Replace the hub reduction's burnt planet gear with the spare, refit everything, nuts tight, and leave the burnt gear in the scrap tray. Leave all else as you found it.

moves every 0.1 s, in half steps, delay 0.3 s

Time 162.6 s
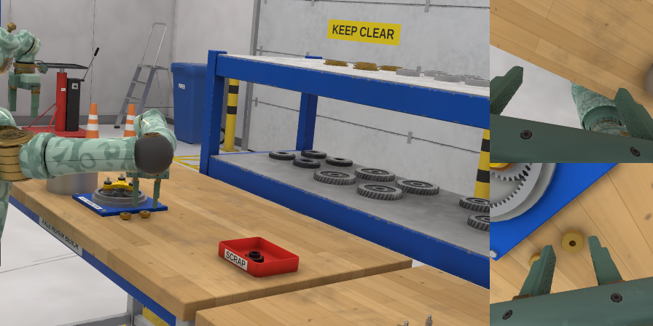C511 R440628712499600500598501520040e452576641 L328587818500600500577500436110e261555797

R500510500
R500502500500500498460
hold
hold
hold
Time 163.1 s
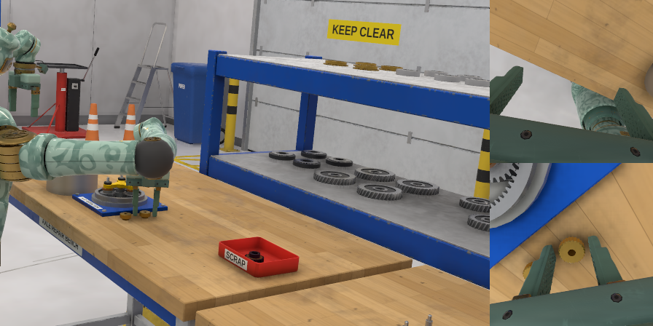C511 R441632712499600500598501520040e452578641 L328587818500600500577500436110e261555797

R500496500500494500500
R498478500502462500500
R496456504502426500500
R490436517500404500500
R482426532498390500500
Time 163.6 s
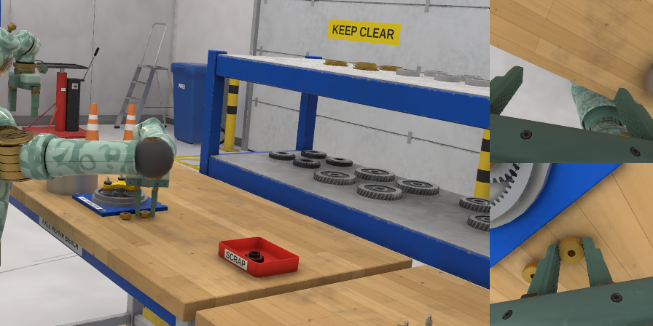C511 R441632712500600500597500525028e452577641 L328587818500600500577500436110e261555797

R470432549500386500500
R463444562500386502500
R460460568500386500500
R463472566502384500500
R470484553502384500500
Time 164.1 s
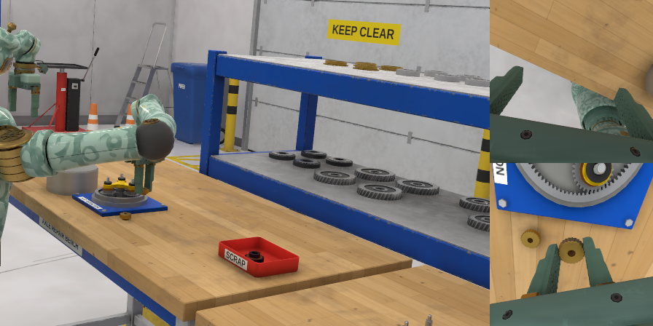C511 R436615721500600500533500594028e450565653 L328587818500600500577500436110e261555797

R478492536502394500500
R488496519500434500500
R497498506500478500500
hold
hold
